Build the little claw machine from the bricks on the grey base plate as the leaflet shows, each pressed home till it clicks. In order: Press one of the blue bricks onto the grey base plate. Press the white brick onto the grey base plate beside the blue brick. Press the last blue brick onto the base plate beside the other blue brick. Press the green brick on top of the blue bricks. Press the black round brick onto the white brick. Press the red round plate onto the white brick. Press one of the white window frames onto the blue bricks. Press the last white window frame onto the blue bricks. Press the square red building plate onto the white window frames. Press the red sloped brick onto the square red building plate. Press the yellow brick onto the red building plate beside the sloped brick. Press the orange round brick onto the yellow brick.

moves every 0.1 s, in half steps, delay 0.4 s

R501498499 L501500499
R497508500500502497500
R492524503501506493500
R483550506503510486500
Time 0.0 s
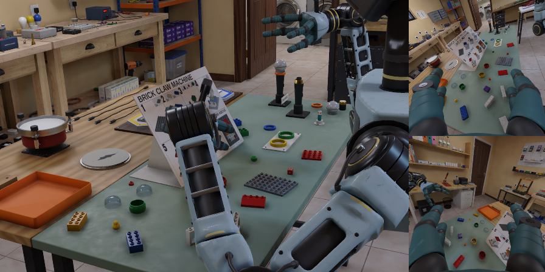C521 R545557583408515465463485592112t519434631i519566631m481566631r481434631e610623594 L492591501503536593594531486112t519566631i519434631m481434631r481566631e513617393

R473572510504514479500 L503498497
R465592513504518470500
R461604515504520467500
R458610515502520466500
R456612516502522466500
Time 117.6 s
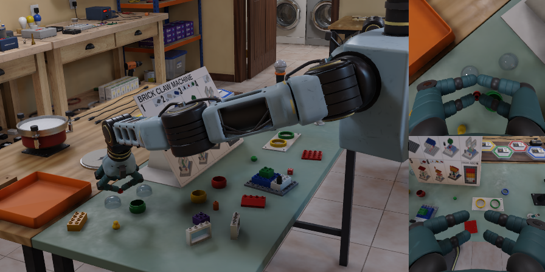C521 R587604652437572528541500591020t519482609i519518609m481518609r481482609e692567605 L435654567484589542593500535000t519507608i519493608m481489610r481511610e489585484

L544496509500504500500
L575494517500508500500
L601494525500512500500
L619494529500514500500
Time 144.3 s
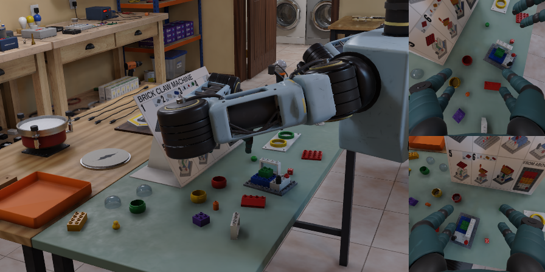C521 R539620605439577520530500595079t519453631i519547631m481548631r481453631e640571635 L509624566506582557599500490085t519551631i519450631m481450631r481550631e490577463

R449528379499492499500e383520446 L417458401509462503500
R456528378500492497500 L416458403509462503500
R462530375498492496500 L416458403509462503500
R466530373498492496500 L419460405509464503500e572482442
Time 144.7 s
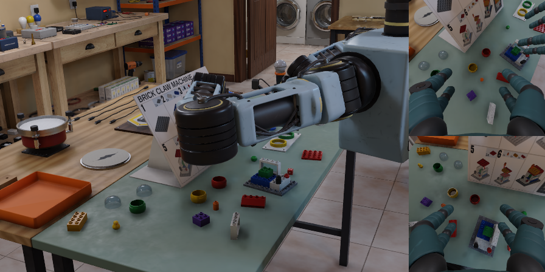C521 R527626586441579517527500596079t519453631i519547631m481548631r481453631e616576632 L494617549493579561599500511085t519551631i519450631m481450631r481550631e498570441

R468530375498492496500 L422460408507466504500
R471530378498490496500 L435466424507470504500
R472530385498490496500 L451472442504476504500
R478528399497492497500 L470482465503486503500
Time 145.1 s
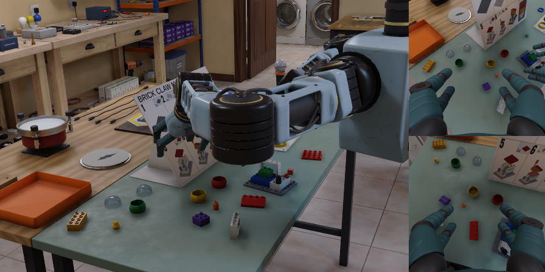C521 R519631565442580514523499597079t519453631i519547631m481548631r481453631e596580622 L479610533479575562595500532085t519551631i519450631m481450631r481550631e511564427

R481526416497494497500 L486490483
R484526430
R486526439499496499500
R490528449
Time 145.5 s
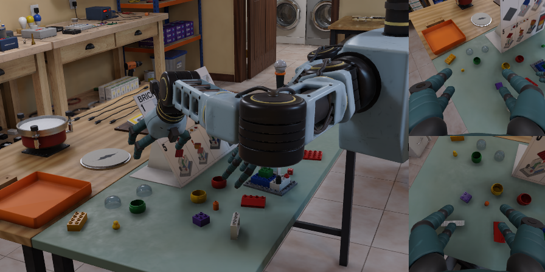C521 R513636545444582511519499598079t519453631i519547631m481548631r481453631e582584607 L467605520468572561588500548085t519551631i519450631m481450631r481550631e521562420

R492530459
R497524475
R498518487
hold
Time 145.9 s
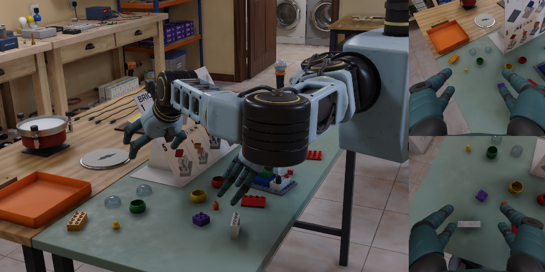C521 R510641533445583509516500599079t519453631i519547631m481548631r481453631e576587596 L466604519466572560587500549085t519551631i519450631m481450631r481550631e523562419

R503504500
hold
hold
hold
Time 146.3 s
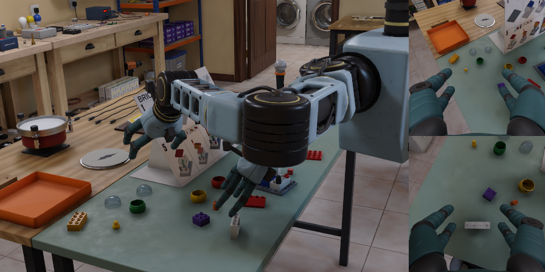C521 R509645528445583509516500599079t519453631i519547631m481548631r481453631e575589591 L466604519466572560587500549085t519551631i519450631m481450631r481550631e522562419

hold
hold
hold
hold
R504498501 L506498503
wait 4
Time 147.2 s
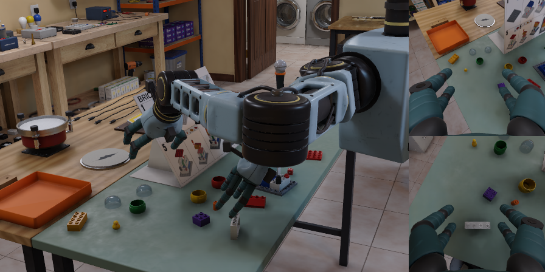C521 R509646528445583509516500599079t519453631i519547631m481548631r481453631e575589590 L466604519466572561587500549085t519551631i519450631m481450631r481550631e522562419

R504512501
R504528501500502500500
R504542501
R504548501500504500500
R506546500
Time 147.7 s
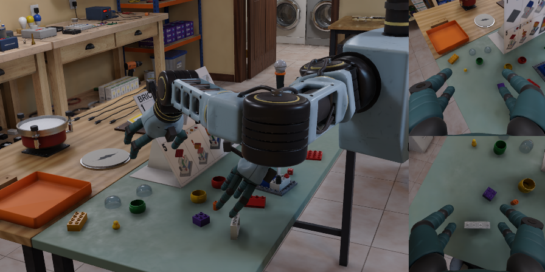C521 R509645528445583509516500599079t519453631i519547631m481548631r481453631e575589591 L466604519466572561587500549085t519551631i519450631m481450631r481550631e522562419

R504540501
hold
R503512500
hold
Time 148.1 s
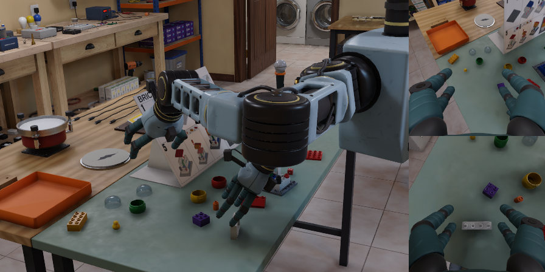C521 R509652529445583510517500598079t519453631i519547631m481548631r481453631e575591590 L466604519466572560587500549085t519551631i519450631m481450631r481550631e522562419

Rt500506500i500495500m500494500r500506500
Rt500512500i500489500m500488500r500512500
Rt500512500i500489500m500488500r500512500
R503498500t500502500i500497500m500497500r500503500
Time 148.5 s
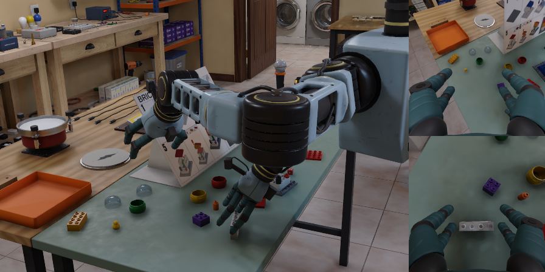C521 R510657529445583510518500598079t519453631i519547631m481548631r481453631e576594589 L466604519466572561587500549085t519551631i519450631m481450631r481550631e522562419

Rt500506499i500490499m500489499r500510499
Rt500511498i500482497m500481497r500519497
Rt500515497i500477495m500475495r500525495
Rt500497501i500503500m500497500r500503500
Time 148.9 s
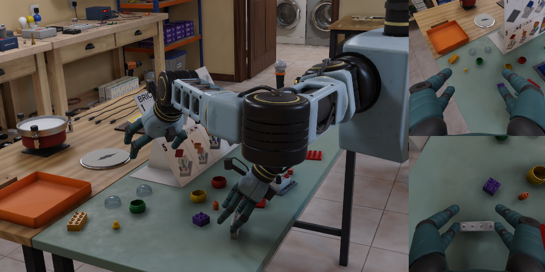C521 R510657529445583510518500598059t519464631i519538631m481539631r481461631e576594588 L466604519466572561587500549085t519551631i519450631m481450631r481550631e522562419

Rt500492502m500497500r500504500
Rm500496500
Rm500495500r500506500
Rm500494500
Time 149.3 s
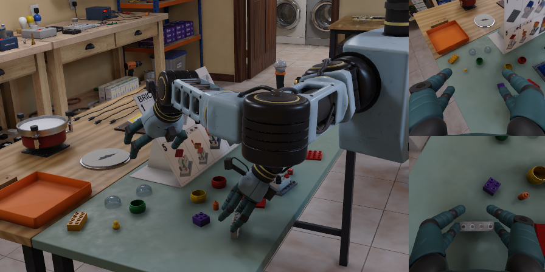C521 R510657529445583510518500598030t519475629i519521629m481537631r481463631e576594588 L466604519466572561587500549085t519551631i519450631m481450631r481550631e522562419

Rm500493500r500507500
Rm500492500r500508500
hold
Rm500491499r500509499
Rm500490499
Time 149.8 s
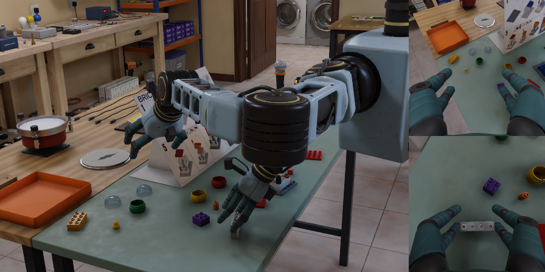C521 R510657529445583510518500598053t519465631i519534631m481538632r481462632e576594588 L466604519466572561587500549085t519551631i519450631m481450631r481550631e522562419

R503488500r500510499
R503468500m500489499
R504438504500492500500t500502499i500497500m500495499r500505499
R506410511500480500500t500507499i500489499m500489499r500511499
R510390524500470500500t500512498i500481497m500480497r500520497
R516384538500466500500t500514497i500478494m500474494r500526494
R519386552500462500500i500484495
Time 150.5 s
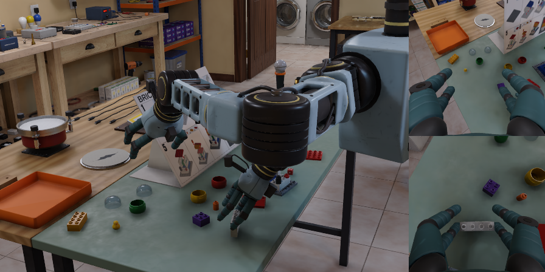C521 R510654529445583510518500598053t519466631i519534631m481538631r481462631e576593589 L466604519466572561587500549085t519551631i519450631m481450631r481550631e522562419

R525396563500458500500t500493502i500512503m500492500r500508500
R530406576499454501500m500491500r500509500
R536414590500454500500m500490499r500510499e583456602
R540426602500454500500m500488499r500512499e598468597
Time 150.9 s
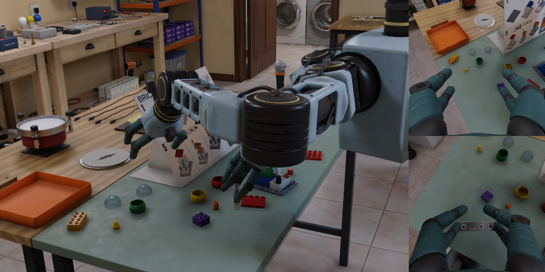C521 R511636533444583501501500600020t519479629i519515627m481537631r481463631e577584598 L466604519466572561587500549085t519551631i519450631m481450631r481550631e522562419

R543442611500454500500m500486499r500514499
R545468615500452500500m500485499r500515499
R545498618500452500500m500483498r500517498
R545526618500452500500m500482498r500518498
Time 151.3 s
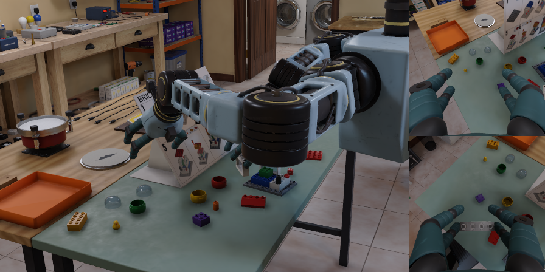C521 R516621545446583486476500597042t519470631i519528631m481538632r481462632e587575614 L466604519466572561587500549085t519551631i519450631m481450631r481550631e522562419

R542552615500452500500m500481497r500519497
R539564604500454500500m500479497r500521497
R533564587500456500500m500478496r500522496
R528560569500462500500m500477496r500523496
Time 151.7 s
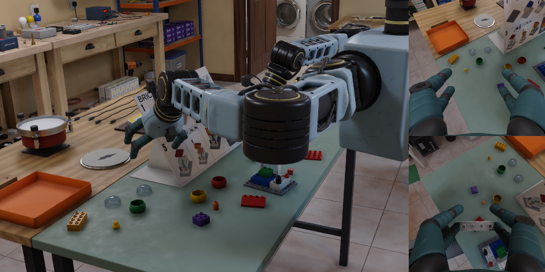C521 R523616564452583472450500587044t519470631i519530631m481537632r481463632e606573628 L466604519466572561587500549085t519551631i519450631m481450631r481550631e523561419

R524556556500472500500m500476495r500524495
R519554543500482500500m500475495r500526495
R515550534500488500500m500473494r500527494
R510540521500490500500m500472494r500528494
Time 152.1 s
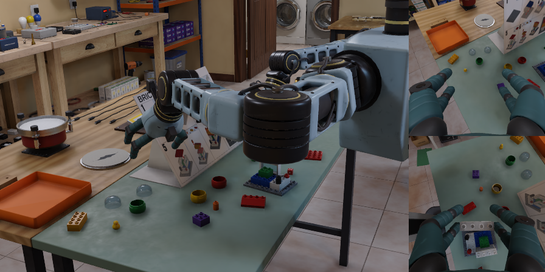C521 R530626581461583460429500570044t519470631i519530631m481537632r481463632e621577633 L466604519466572561587500549085t519551631i519450631m481450631r481550631e523561419

R506528511m500471493r500529493
R504514504m500470492r500530492
Rm500469492r500532492
R503502500m500468491r500533491
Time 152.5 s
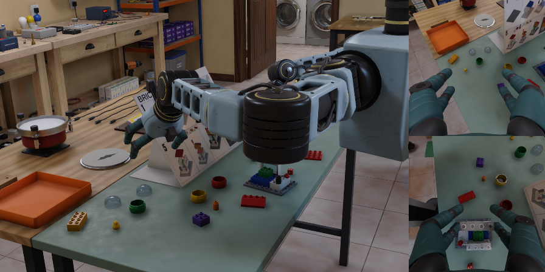C521 R533635588465582455421501562044t519470631i519530631m481537632r481463632e625581633 L466604519466572561587500549085t519551631i519450631m481450631r481550631e523561419

Rm500467491r500534491
Rm500466490r500535490
Rm500465489r500536489
Rm500463489r500537489
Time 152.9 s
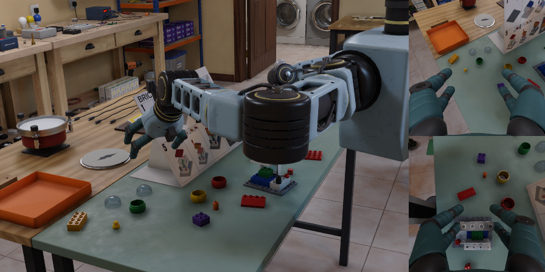C521 R533638589466583455420501560044t519470631i519530631m481537632r481463632e625583632 L466604519466572561587500549085t519551631i519450631m481450631r481550631e523561419

R503500500m500463488r500538488
Rm500462487r500539487
Rm500461487r500540487
Rm500460486r500541486
Rm500459486
R500500500m500458485r500542485
R501510501r500543485
R501522501m500457485
R503534500m500456484r500544484
R503540500r500545484
R504538501m500455484
R504534501
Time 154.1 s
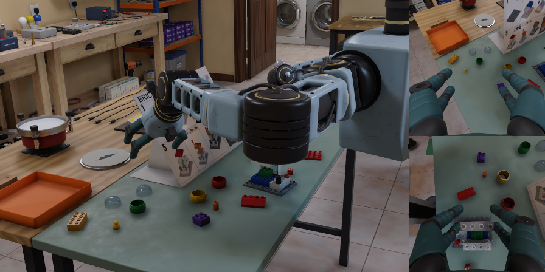C521 R533639589466583455420501560044t519470631i519530631m481536632r481463632e625583632 L466604519466572561587500549085t519551631i519450631m481450631r481550631e523561419

R504524501
R504516501
hold
hold
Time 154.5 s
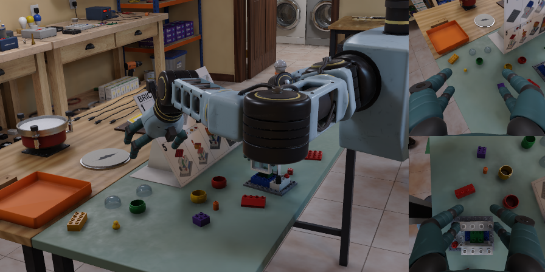C521 R533645589467583455420501560044t519470631i519530631m481536632r481463632e625586632 L466604519466572560587500549085t519551631i519450631m481450631r481550631e523561419

hold
R501500499
hold
hold
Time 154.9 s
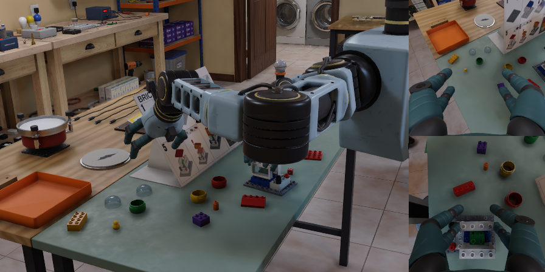C521 R533648589467583455420501560044t519470631i519530631m481536632r481463632e625587631 L466604519466572560587500549085t519551631i519450631m481450631r481550631e523561419

hold
R503500500
R503504500
R503510500
R501514501
R503516500
R503518500
R503520500
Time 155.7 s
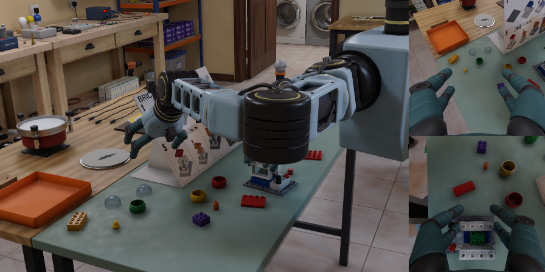C521 R533649589466583455420501560044t519470631i519530631m481536632r481463632e625587631 L466604519466572561587500549085t519551631i519450631m481450631r481550631e523561419

R501518501
R503520500
R503522500500500500500
hold
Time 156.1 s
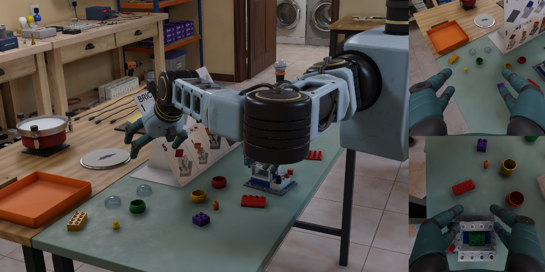C521 R533651589466583455420500560044t519470631i519530631m481536632r481463632e624588631 L467604519466572561587500549085t519551631i519450631m481450631r481550631e522561419

R501522501
R501524501
hold
Rm500456484
